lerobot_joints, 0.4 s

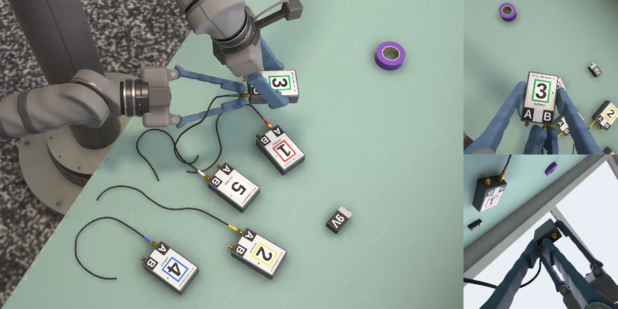R joints 23 28 -48 110 -157 20 -147, 563 52 168, 63 77 -8, -64 58 50, 7. L joints 93 20 -99 92 111 -118 -17, 592 112 174, 27 33 -91, 77 -64 0, 53. Camera 952 -343 1081, -31 31 -90, 69 72 1
{"right_j1.pos": 23.4, "right_j2.pos": 27.8, "right_j3.pos": -48.2, "right_j4.pos": 109.8, "right_j5.pos": -157.0, "right_j6.pos": 20.2, "right_j7.pos": -146.7, "right_grip.pos": 5, "left_j1.pos": 92.5, "left_j2.pos": 19.6, "left_j3.pos": -99.0, "left_j4.pos": 92.1, "left_j5.pos": 110.8, "left_j6.pos": -117.6, "left_j7.pos": -17.2, "left_grip.pos": 43}

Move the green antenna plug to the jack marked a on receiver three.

{"right_j1.pos": 22.9, "right_j2.pos": 28.5, "right_j3.pos": -48.0, "right_j4.pos": 110.6, "right_j5.pos": -156.9, "right_j6.pos": 20.1, "right_j7.pos": -146.6, "right_grip.pos": 0, "left_j1.pos": 92.5, "left_j2.pos": 19.6, "left_j3.pos": -99.0, "left_j4.pos": 92.1, "left_j5.pos": 110.8, "left_j6.pos": -117.6, "left_j7.pos": -17.2, "left_grip.pos": 35}
